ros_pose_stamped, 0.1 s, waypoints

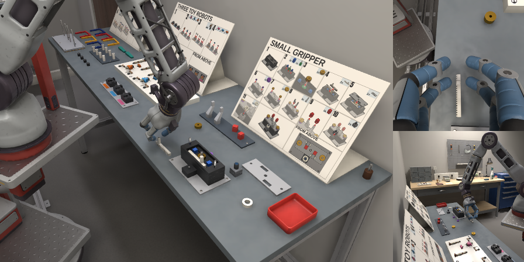R 571 236 53, -50 29 -82, 50 87 1, 22, tips 18 -19 147, 18 19 147, -18 19 147, -18 -19 147. Camera 1029 -471 619, -34 75 -56, 91 41 0
pose: {position: {x: 0.5712, y: 0.2359, z: 0.0525}, orientation: {x: -0.244, y: -0.921, z: -0.080, w: 0.292}}
gripper: {position: 0.0219}
thumb: {thumb_x: 0.0184, thumb_y: -0.0188, thumb_z: 0.1468}
index: {index_x: 0.0184, index_y: 0.0190, index_z: 0.1467}
middle: {middle_x: -0.0184, middle_y: 0.0190, middle_z: 0.1468}
ring: {ring_x: -0.0184, ring_y: -0.0191, ring_z: 0.1465}

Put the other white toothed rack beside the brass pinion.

pose: {position: {x: 0.5715, y: 0.2353, z: 0.0368}, orientation: {x: -0.244, y: -0.921, z: -0.080, w: 0.292}}
gripper: {position: 0.0215}
index: {index_x: 0.0184, index_y: 0.0191, index_z: 0.1466}
middle: {middle_x: -0.0184, middle_y: 0.0192, middle_z: 0.1468}
ring: {ring_x: -0.0184, ring_y: -0.0192, ring_z: 0.1465}
